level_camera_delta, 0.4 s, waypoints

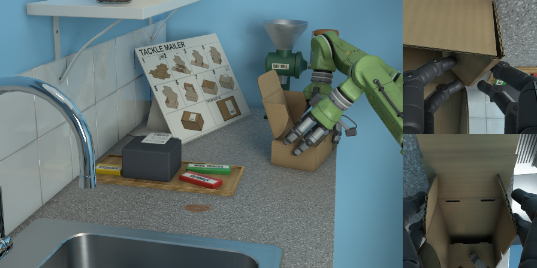R 323 495 1564, -13 96 -26, 90 0 -44, 108, tips 19 -62 147, 18 62 147, -18 64 146, -18 -63 146. L 244 466 1410, -62 76 18, -28 0 -96, 34, tips 18 25 147, 18 -25 146, -18 -19 146, -18 19 146. Base. Camera 532, 0 30 95, 100 -1 0

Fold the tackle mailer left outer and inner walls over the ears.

R500500500500500500501t500500500i500500500m500489502r500510502 L497509502488504462501t500499500i500499500m500498500r500501500 B500500500
